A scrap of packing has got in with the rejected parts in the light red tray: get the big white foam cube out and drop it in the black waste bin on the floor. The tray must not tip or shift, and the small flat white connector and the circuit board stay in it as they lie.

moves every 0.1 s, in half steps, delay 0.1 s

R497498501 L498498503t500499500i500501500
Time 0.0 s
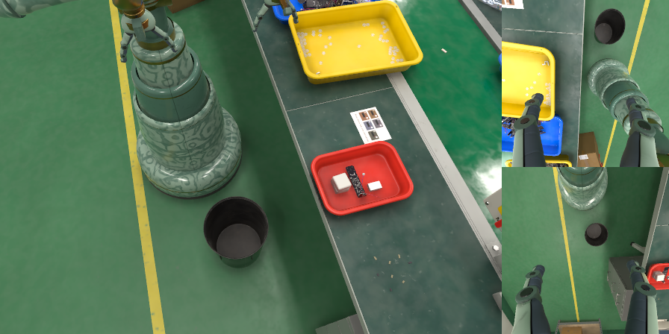C563 R448629382500600500596500526083t500451596i500549597e385593381 L510648422500600500404500474083t500550596i500451597e531612482

L495498493501506498500t500490500i500512500
L489500475503516495500t500488502i500510503
L485500454504524493500t500477503i500534501e490554429
L484502440506532490500t500499499i500502499e486546413
L487504432505536487500e485528410
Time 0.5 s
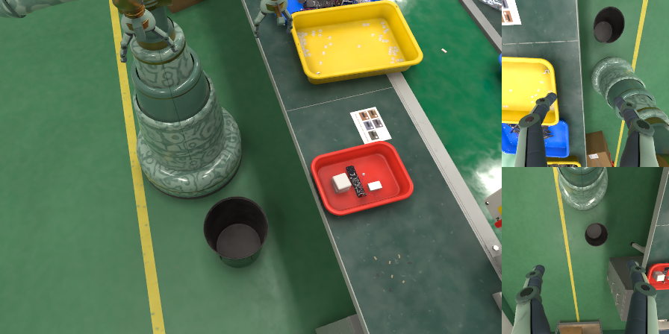C563 R448629382500600500596500526083t500451596i500549597e385593381 L508648415503600502401504486051t500533599i500470600e530618474

L490508429505538487500t500508497i500489497e486512417
L497512433506536490500t500499500i500500499e486500425
L503514435506536490500t500481500i500530495e487492435
L510518436506536490500t500498500i500501500e487486439
L514520436507536488500t500503499i500493499e487482444
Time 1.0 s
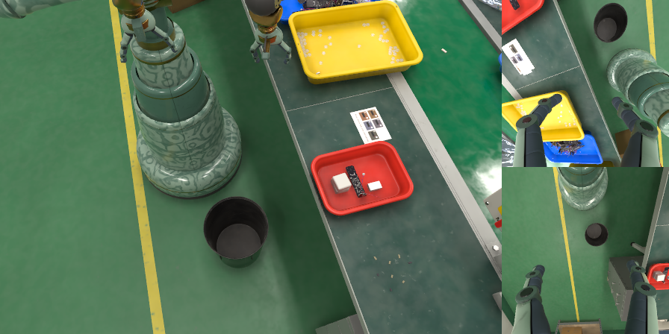C563 R448629382500600500596500526083t500451596i500549597e385593381 L508651397515599505403514521042t500530598i500477597e527621453

L519522439505536487500i500483500e484486449
L524524442504536489500
L529526447506536490500
L530528448506538490500t500501500
L534530450507538488500
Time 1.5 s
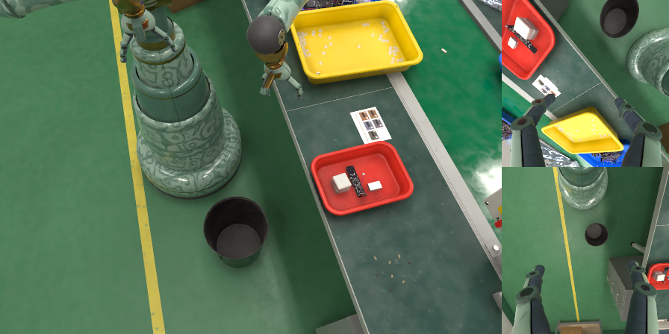C563 R448629382500600500596500526083t500451596i500549597e385593381 L516659379528596504420522555063t500537596i500463597e522619439

L536530454507536488500
L540530456506536490500
L541530457504536489500
L544532461504536489500
L543532462507538488500
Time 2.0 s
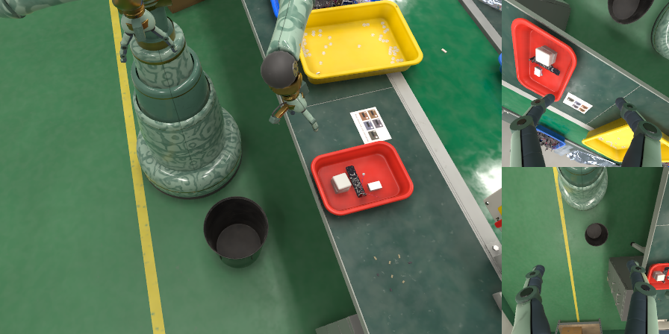C563 R448629382500600500596500526083t500451596i500549597e385593381 L527667368538593499442525578064t500538596i500463597e517619432

L544532465507538488500
L545532466506536490500
L539528472505532491500
L531520479504524493500
L518512490501514494500
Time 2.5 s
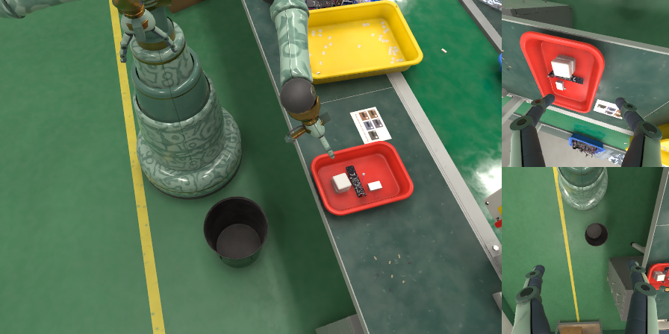C563 R448629382500600500596500526083t500451596i500549597e385593381 L539676358544589491472524593064t500538596i500463597e509621424

hold
L500498504500502500500
hold
hold
hold
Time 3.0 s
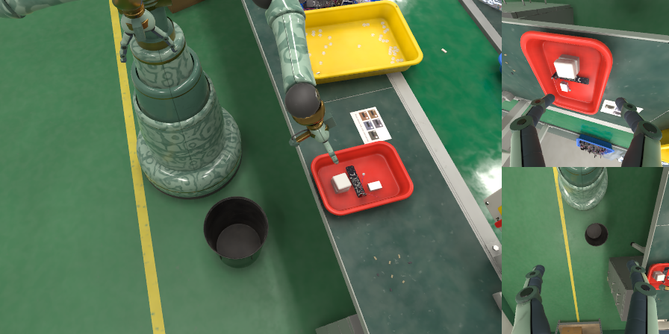C563 R448629382500600500596500526083t500450596i500549597e385593381 L541677357545589489476524594064t500538596i500463597e505621421

hold
R498500503
L497496505
R498504503e503510499
R499508502e503520499 Le504506500
R497510501e501522498
R497512501e501524498 Le506510501
R498514503e501528498 L497494505e508512502
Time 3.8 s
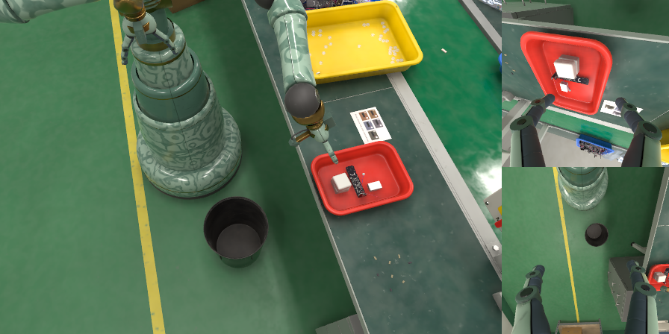C563 R448631382500600500596500526083t500450596i500549597e385596381 L541677357545589489476524594064t500538596i500463597e507622422

R498518503e504530498 Le509514501
R499522502e502532497 Le509514501
R499524502e502534497 L496496502e510516499
R496526502e502538497 Le512518500
R496530502e502540497 Le512520500
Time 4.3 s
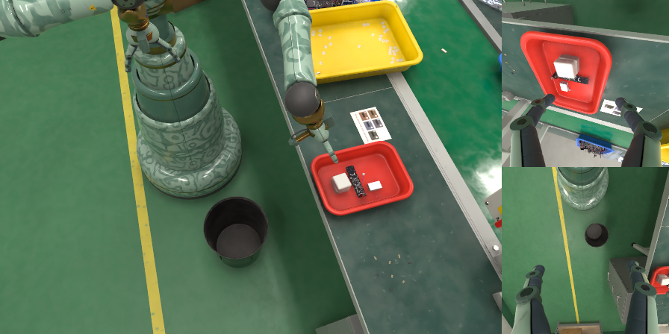C563 R448636382500600500596500526083t500450596i500549597e386604380 L541677357545589489476524594064t500538596i500463597e511625424

R497532501e502542497 Le512520500
R499532502e503542495 Le510522499
R499536502e503546495 Le510524499
R499538502e503548495 Le510524499
R496540502e503550495 Le510524499
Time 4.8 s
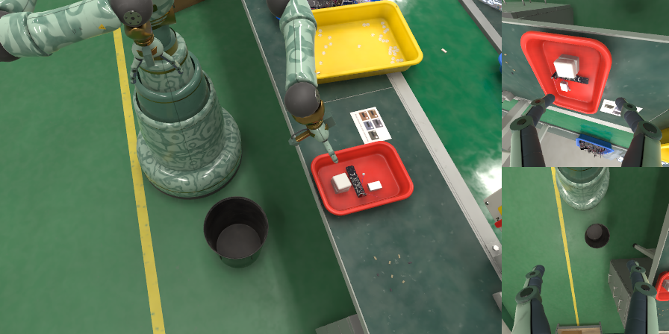C563 R448646382500600500596500526083t500450596i500549597e386615379 L540677357545589489476524594064t500538596i500463597e515631425

R496540502e503550495 Le509526496
R497542501e503552495 Le509528496
R499544502e503552495 Le507528495
R498544503e503552495 Le506526494
R498544503e503552495 Le506524494
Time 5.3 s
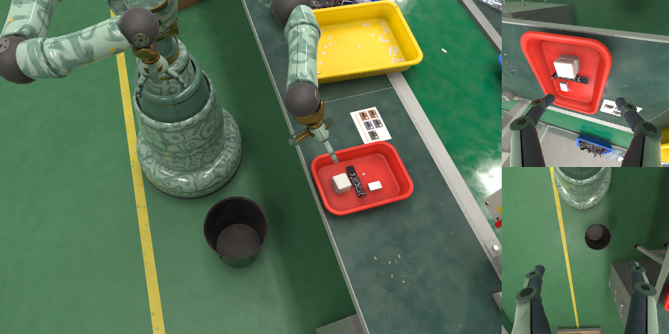C563 R448657382500600500596500526083t500450596i500549597e386629377 L540677357545589489476524594064t500538596i500463597e519638426

R497546501e501552494 Le506526494
R497546501e501554494 Le504528493
R497542501e503550495 Le504526493
R498538503e504546493 Le502524492
R498536503e504544493 Le503524490
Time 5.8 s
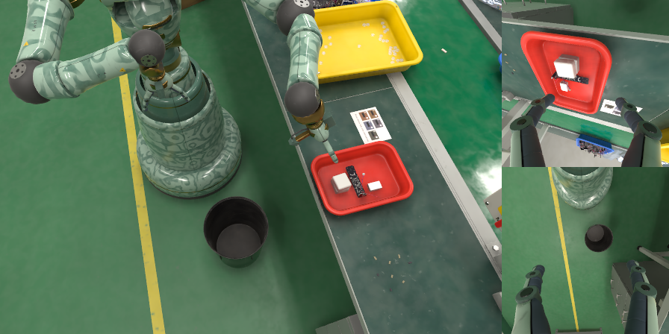C563 R448670382500600500596500526083t500450596i500549597e387642376 L540677357545589489476524594064t500538596i500463597e521645425

R499540502e504548493 Le503526490
R497540501e504550493 Le502528489
R497540501e504550493 Le502526489
R499540502e504550493 Le502526489
R499540502e504548493 Le500526488
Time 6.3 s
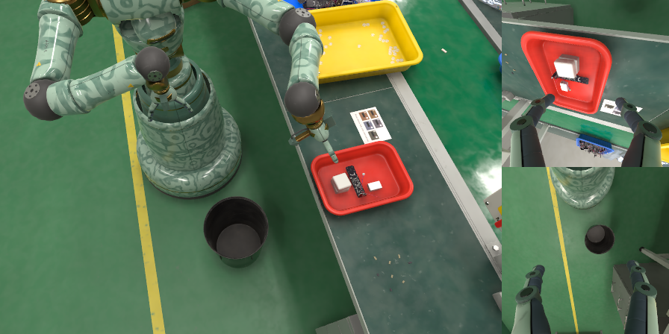C563 R448681382500600500596500526083t500450596i500549597e388655374 L540676357545589489476524594064t500538596i500463597e523652424

R498538503e502546492 Le500524488
R496538502e502546492 Le500524488
R497536501e504548493 Le499526486
R499534502e504544493 Le498524487
R499532502e504542493 Le498522487
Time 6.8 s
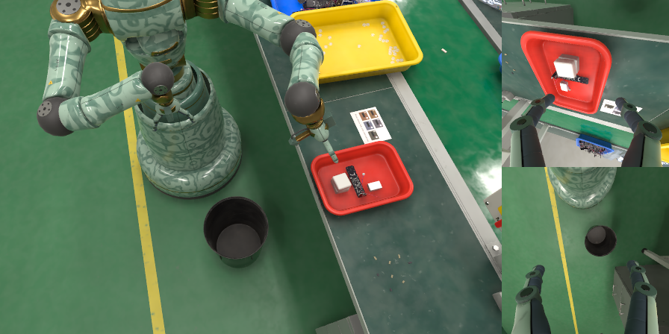C563 R447691382500600500596500526083t500450596i500549597e389668372 L540676357545589489476524594064t500538596i500463597e524659422

R497530501e504540493 Le498522487
R497528501e505540491 Le498522487
R498526503e504536493 Le498518487
R498522503e503530495 L499500502e497516489
R499518502e502524497 Le496512491
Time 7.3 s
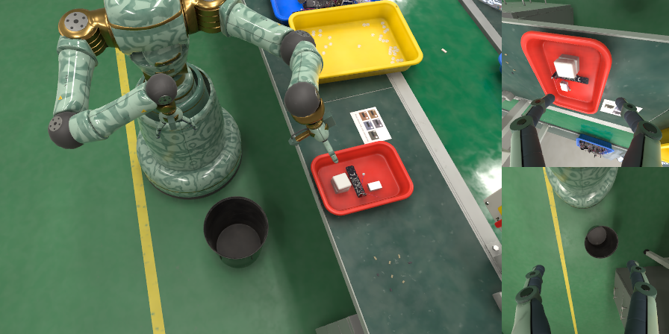C563 R448700382500600500596500526083t500450596i500549597e390678370 L540677357545589489476524594064t500538596i500463597e524664420

R497518501e502524497 Le496512491
R497514501e500520496 Le496510491
R497510501e502516497
R499508502e501514498
L496500502
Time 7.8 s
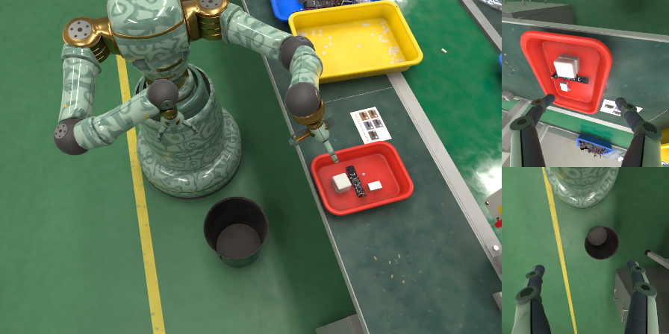C563 R447704382500600500596500526083t500450596i500549597e390683369 L541677357545589489476524594064t500538596i500463597e524667419

hold
hold
hold
L513516470
L527534442
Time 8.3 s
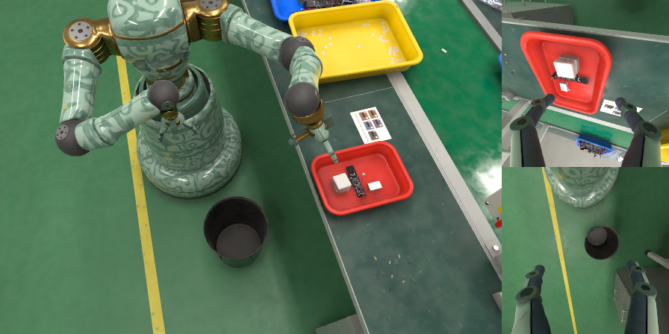C563 R448705383500600500596500526083t500450596i500549597e391684369 L542678355545589489476524594064t500538596i500463597e523667417

R497500501 L531556444501500498500
L529568462
L523560481
L513546494
L507532500
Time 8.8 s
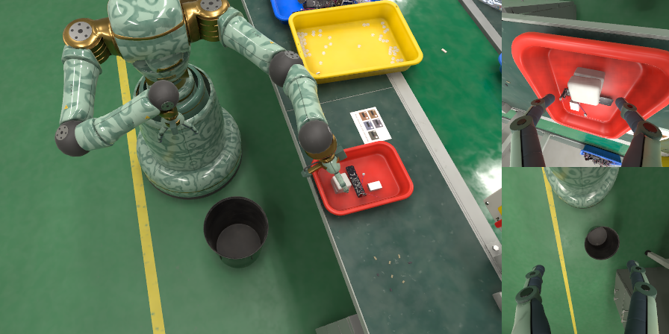C563 R448705382500600500596500526083t500450596i500549597e391684369 L549693345546588490476523594064t500538596i500463597e517671410

L506522501500498500500
hold
L498502503
hold
hold
hold
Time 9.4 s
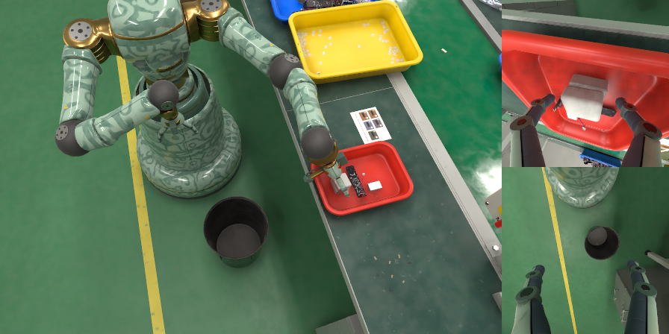C563 R447705382500600500596500526083t500450596i500549597e390684369 L550696345546588490475523594064t500538596i500463597e517673410

hold
L495498504
L494496506
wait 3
L499500502t500490500i500510500
Lt500487500i500512500
Li500512500
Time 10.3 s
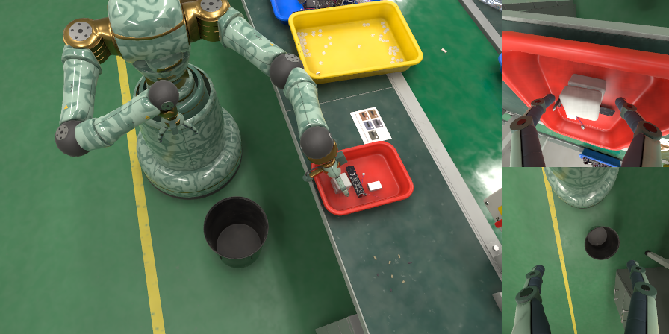C563 R448705382500600500596500526083t500450596i500549597e390684369 L550696345546588490475523594061t500536597i500464597e518673410

Li500512500
Li500512500
Lt500497500i500512500
Lt500504500i500503499
Lt500498500i500507498
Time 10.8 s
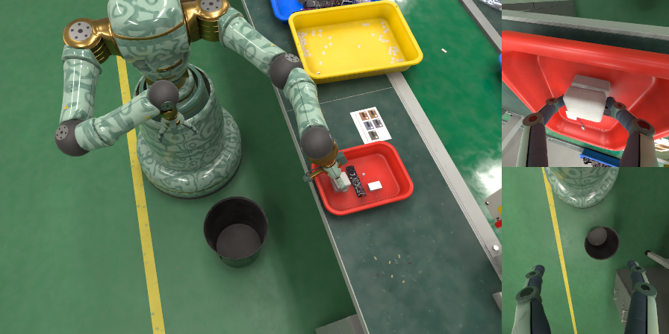C563 R447705382500600500596500526083t500450596i500549597e390684369 L550696345546588490475523594036t500526597i500479597e518673410

L496492502t500496499
L495480504t500491499i500510498
L490458506t500491499
L483442506t500491499i500510498
L474434508i500510498
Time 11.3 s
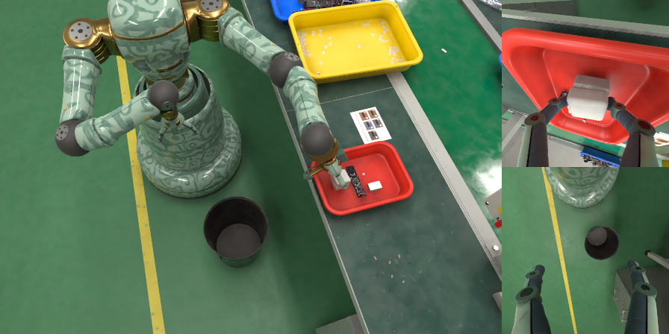C563 R448705382500600500596500526083t500450596i500549597e390684369 L549692346546588490475523594032t500525596i500482596e517671410

L472434509t500492498
L477448507t500492498i500510497
L485466505
L493482505
hold
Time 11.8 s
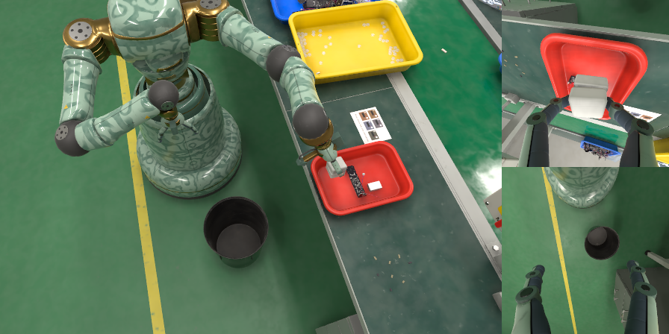C563 R447705382500600500596500526083t500450596i500549597e390684369 L544678347546588490475523594029t500523596i500483597e515664409

hold
hold
L471500490499500502500
L441506477500500504500
L420520467503500506500
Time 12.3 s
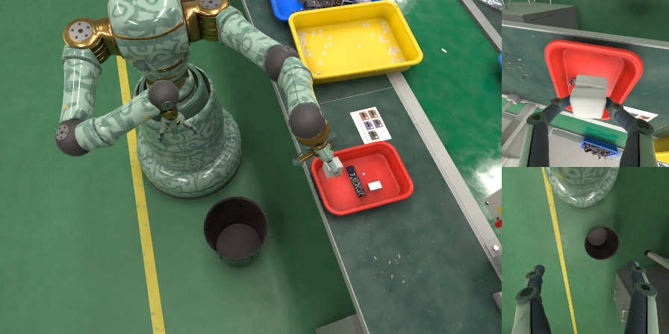C563 R448705382500600500596500526083t500450596i500549597e390684369 L540678345545589490475523594028t500523596i500484596e514664408

L410534464502500508500
L412552465502498508500e455518467
L420566470502498508500
L428578476502500508500
L436586483502500508500
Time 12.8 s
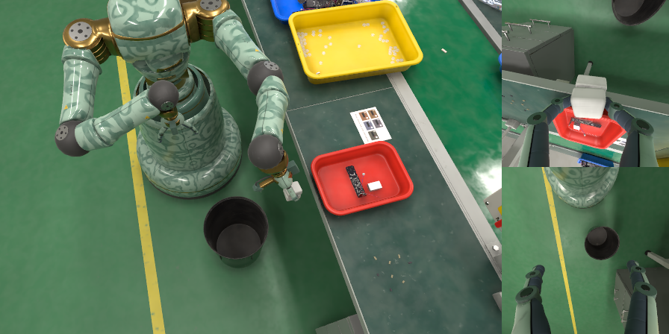C563 R447705382500600500596500526083t500450596i500549597e391684369 L519691335538592493473519594027t500523596i500485596e504668400

L444592488502500508500
L450596494504498509500
L454598499503498511500
L459600504501500510500t500493499i500509498
L461602507502500508500
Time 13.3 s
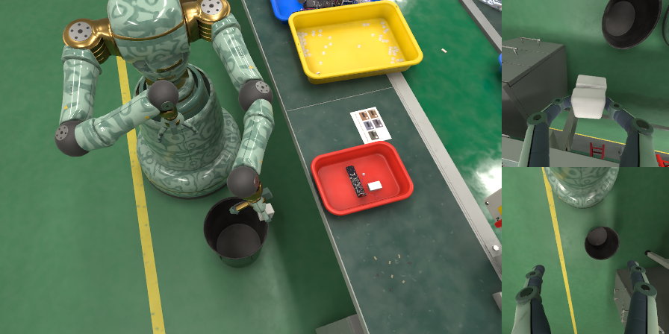C563 R447705382500600500596500526083t500450596i500549597e391684369 L504719333529595495471514595026t500522596i500485596e498684398

L465602512502498508500
L467602518502498508500e485546505
L469602521502500508500
L469600526502500508500
L468600530502500508500
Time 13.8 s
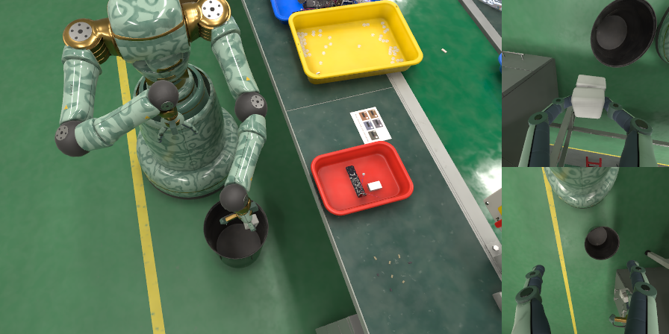C563 R447705382500600500596500526083t500450596i500549597e391684369 L496745336523597498469509595025t500522596i500486596e496695399

L471598534502498508500
L472598539501498510500
L472596544501500510500
L473594547502500508500
L471592550504500509500
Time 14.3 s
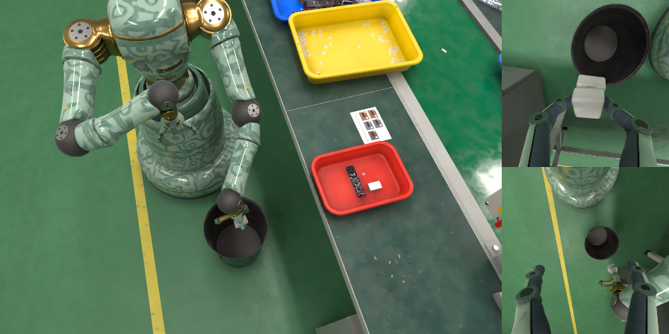C563 R447705382500600500596500526083t500450596i500549597e391684369 L488772345515599500468505595025t500521596i500486596e492709405

L470586555502498508500
L476568549501498505500
L483546537501500505500t500493499i500509498
L491524520
L497506510
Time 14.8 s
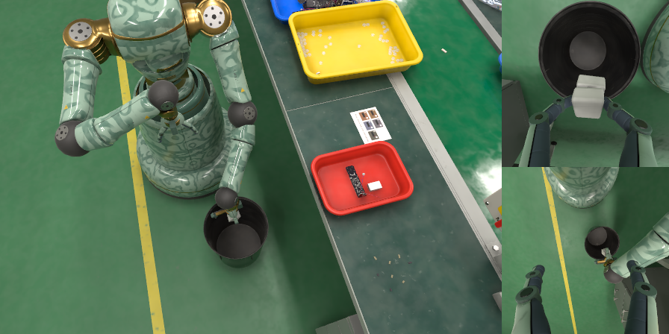C563 R447705382500600500596500526083t500450596i500549597e391684369 L482790356509600502467501594024t500521596i500486596e489719411

hold
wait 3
L502496501
L503496499
hold
hold
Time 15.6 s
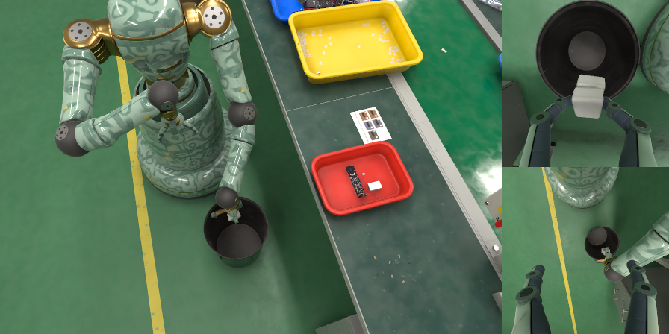C563 R447705382500600500596500526083t500450596i500549597e391684369 L482791356508600502467501594024t500521596i500486597e489719411

hold
R499504502 L498502503
R499516502e501526498 L500516504e495522501
R500534500e506546494 L499534506e495548504
R500548500502500501500e505558491 L500548504502500501500e491560504
R499552502e504558493 L499550502e486560501
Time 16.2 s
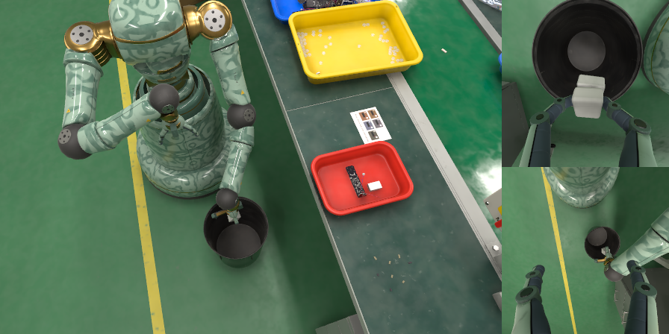C563 R447709382500600500596500526083t500450596i500549597e391689368 L482795357508600502467501594024t500521596i500486597e488724412

R499546502e504554493 L501546503e490558501
R501538503e505548491 L499536502e498554503
R501536503e505546491 L499534502e501552503
R499534502e503544490 L500534500e498554503
R499528502498500499500e504540489 L500528500498500499500e499556506
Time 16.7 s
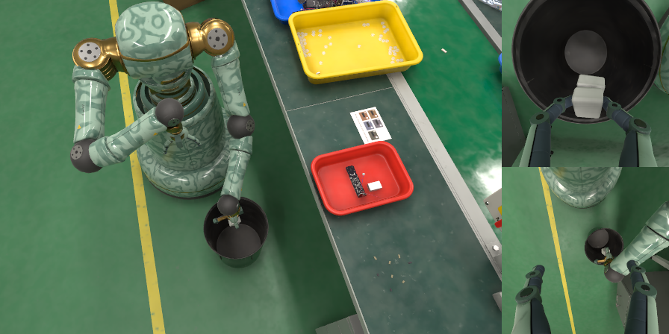C563 R447723382500600501596500526083t500450596i500549597e393705366 L482809357508600503467500594024t500521596i500486597e487743414

R498516503e506528490 L501514498e500548507
L503500499e498524503
hold
hold
hold
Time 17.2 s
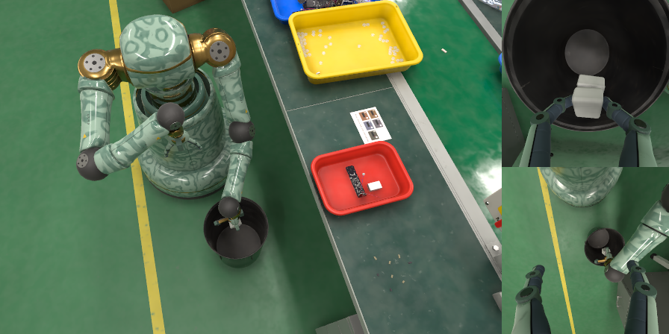C563 R447725383500600500596500527083t500450596i500549597e394709364 L482811357508600502467501594024t500521596i500486597e488749416

hold
Lt500497499i500505498
Lt500501500i500501500
L499498502t500502500i500498500
Lt500504500i500495500
Lt500510500i500485500
L499498502t500521500i500474500
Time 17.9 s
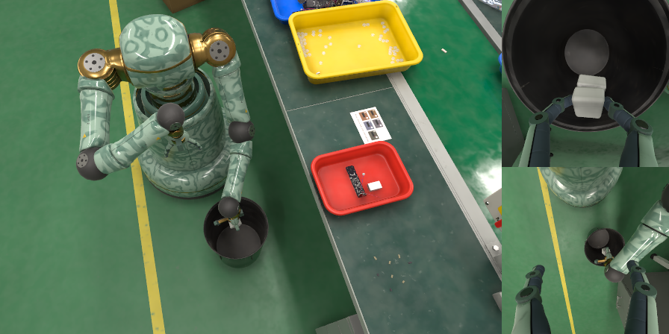C563 R447726382500600500596500526083t500450596i500549597e393709364 L482811357508600502467501594028t500523596i500484597e488749416

Lt500524500i500469500
hold
hold
hold
hold
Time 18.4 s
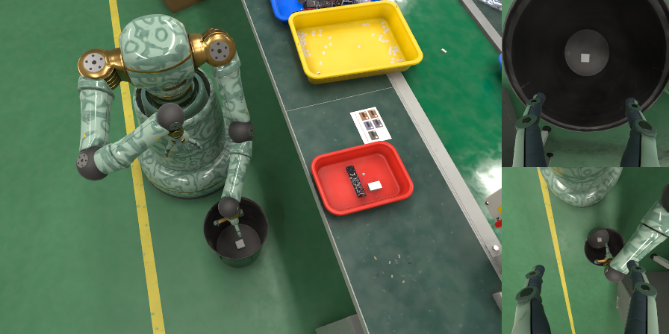C563 R447726382500600500596500526083t500450596i500549597e393709364 L482811357508600502467501594083t500550596i500451597e487749416

hold
L499486502
L497468501
L497448501
L497430501
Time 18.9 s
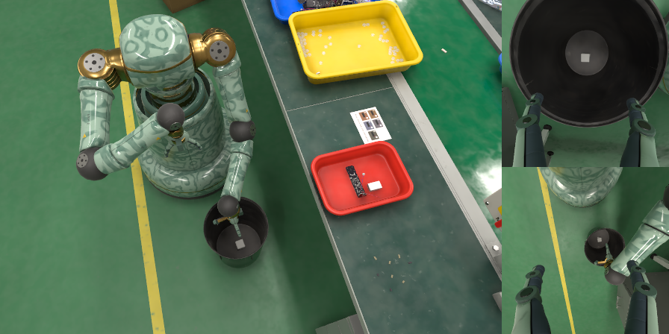C563 R447726382500600500596500526083t500450596i500549597e393709364 L481807356508600502467501594083t500550596i500450597e488750416

L496432502
L496446502
L497466501
hold
hold
